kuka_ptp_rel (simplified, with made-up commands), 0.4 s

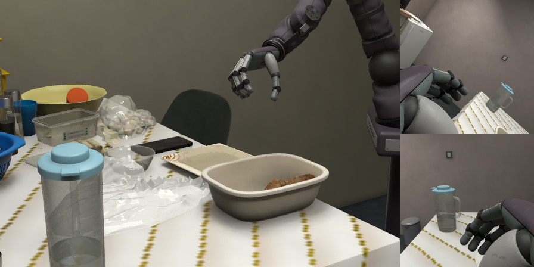R joints 10 2 -18 108 25 -10 3, 589 -557 1083, 72 10 -69, 42 -85 31, 51, tips 15 9 139, 21 75 140, 4 75 140, -12 77 136, -27 79 121. L joints -3 12 -10 116 93 54 -57, 534 39 1111, -2 -98 -21, -99 4 -13, 114, tips 15 24 137, 21 -109 141, 4 -109 141, -13 -110 136, -28 -111 118. Torso joints 474. Camera 2137 -490 1443, -95 -13 -29, -13 99 -1

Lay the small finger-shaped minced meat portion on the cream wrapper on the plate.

R: PTP_REL {A1 20.53, A2 9.58, A3 17.49, A4 -6.10, A5 -27.33, A6 5.87, A7 12.28}
R: GRIP(51.5)
L: PTP_REL {A1 -0.01, A2 -0.05, A3 0.00, A4 0.05, A5 0.00, A6 -0.01, A7 -0.02}
